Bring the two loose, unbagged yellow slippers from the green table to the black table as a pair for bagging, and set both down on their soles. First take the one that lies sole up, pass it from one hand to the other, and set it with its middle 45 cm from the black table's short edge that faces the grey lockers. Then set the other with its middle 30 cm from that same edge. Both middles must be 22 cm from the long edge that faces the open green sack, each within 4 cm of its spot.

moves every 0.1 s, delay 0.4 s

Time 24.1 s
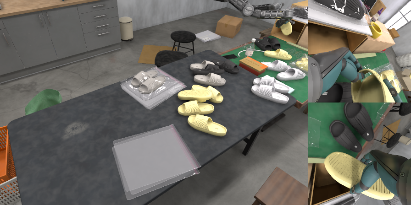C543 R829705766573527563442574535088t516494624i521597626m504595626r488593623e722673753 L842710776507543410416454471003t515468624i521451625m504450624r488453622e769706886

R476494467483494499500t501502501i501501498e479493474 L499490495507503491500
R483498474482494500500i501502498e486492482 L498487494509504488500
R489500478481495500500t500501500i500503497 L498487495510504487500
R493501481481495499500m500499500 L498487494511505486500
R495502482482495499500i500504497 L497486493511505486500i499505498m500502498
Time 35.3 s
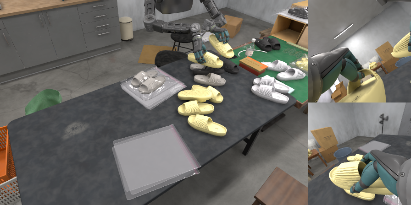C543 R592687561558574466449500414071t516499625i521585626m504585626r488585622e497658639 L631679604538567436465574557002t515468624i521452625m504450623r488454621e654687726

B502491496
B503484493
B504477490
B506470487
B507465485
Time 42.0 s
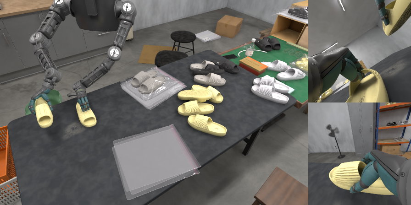C543 R344715458523575438412489454071t515499625i521585626m504585626r488585622e309668577 L390740486536555425476583550003t516468624i521451625m505450623r488455621e434691581

Lt500515500i500472498r499473501
Lt499505500i499484499m499485501r501484500
Li499498500r501493500
hold
hold
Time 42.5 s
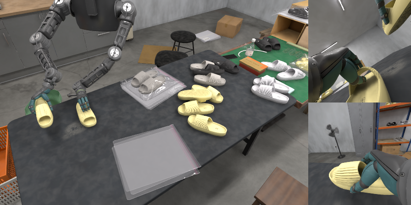C543 R344715458523575438412489454071t515499625i521585626m504585626r488585622e310668577 L391740486536556425476583550039t516484624i522429626m505432624r487433622e434691581

L500499500r500499500
L500497500
L500495500
L499494500
L499494502e503499495
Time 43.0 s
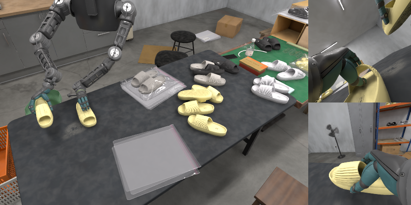C543 R344715458523575438412489454071t515499625i521585626m504585626r488585622e310668577 L391740486536556425476583551048t515485624i521421625m504422625r488422622e434691581

L498494509e507502497
L495493520e512507501
R504504503 L498490531e523511504
R511512508 L507483538e536512503
R520523513 L519476536
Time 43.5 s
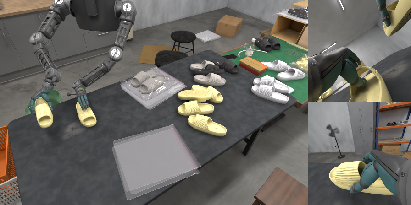C543 R344715458523575438412489454071t515499625i521585626m504585626r488585622e310668577 L390738487536556425476583550048t515485624i521421625m504422625r488421622e436691580

R526532516 L528472531499499499500
R525538516 L532470526e547506505
R521542514 L534469522e546510515
R516541511 L535470518500500500500e542512524
R511537507 L535472515e537511527
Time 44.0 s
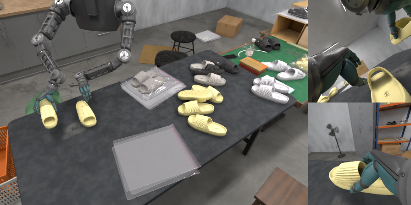C543 R349722462523575438412489454071t515499625i521585626m504585626r488585622e311670578 L394729503536557426475582551048t515485624i521421625m504422625r488421622e451696581

R506531504 L532474512e531506523
R502525502 L527478509e525505521
R500516501 L518484506e516504517
L509493503e507503509
Rt500512501i500491500
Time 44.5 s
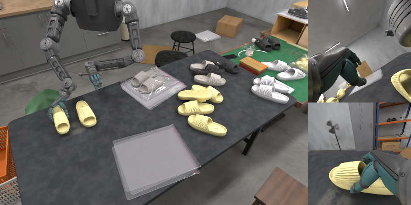C543 R358742468523575438412489454071t515499625i521585626m504585626r488585622e321679580 L412714514536557426475582551048t515485624i521421625m504422625r488421622e474701590

hold
R500501500
hold
hold
Rt500506501i500496500m500499500
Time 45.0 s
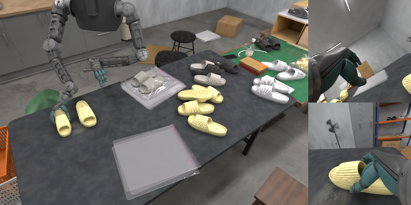C543 R358747468523574437412489454071t516499625i521584626m504585626r488585622e326681581 L418709516536556426475583551048t515485624i521421625m504422625r488421622e481702596

R500500500t501500500i500501500m500501500r500501500
R500498501t500498500i500502500m500502500r500502500
R500494501t500496500i500504500m500504500r500505500
R499482503t499491498i500514500m500516500r500516500
R497468505t499483493i500526494m500524496r500521497e473491500
R495456508t496484492i500521494m500519496r500517497e466487500
R495450510t499492496m500512496r500513496e466486501
R496450513t500500499e468487503
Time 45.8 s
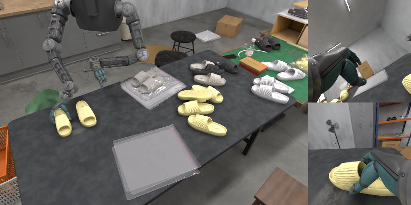C543 R358746469523575438412489454079t516494625i521589626m504589626r488589622e325680581 L418709516536556426476583550048t515485624i521421625m504422625r488421622e481702596

R496453513t502502501e473487503
R495460512e478489503
R496468509e484491502
R498482505e491495501
R500494502t499500500e497498500
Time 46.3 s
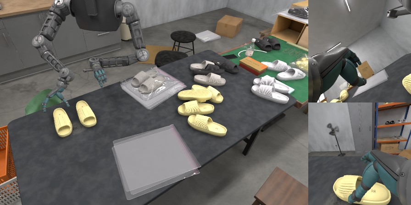C543 R356722474523575438412489455096t515481619i521613620m504613621r487613618e309675582 L418709516536556426476583551048t515485624i521421625m504422625r488421622e481702596

hold
hold
hold
hold
hold
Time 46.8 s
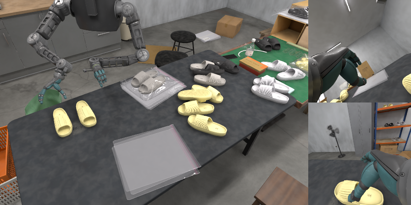C543 R355711477523575438412489454096t515481619i521613620m504614621r487613617e302671582 L418709516536556426476583550048t515485624i521421625m504422625r488421622e481703596

hold
hold
hold
hold
hold
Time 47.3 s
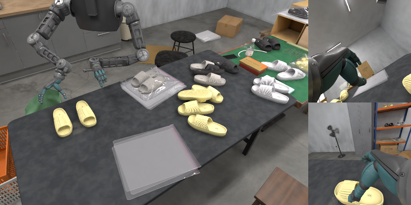C543 R355711477523575438412489454096t515481619i521613620m504614621r487613617e302671582 L418709516536556426476583550048t515485624i521421625m504422625r488421622e481702596

hold
hold
hold
hold
hold
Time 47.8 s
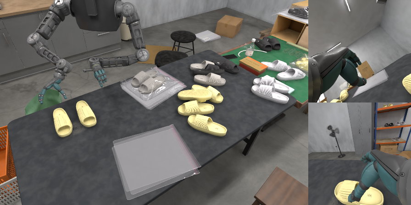C543 R355711477523575438412489454096t515481619i521613620m504614621r487613617e302671582 L418709516536556426476583550048t515485624i521421625m504422625r488421622e481702596

done
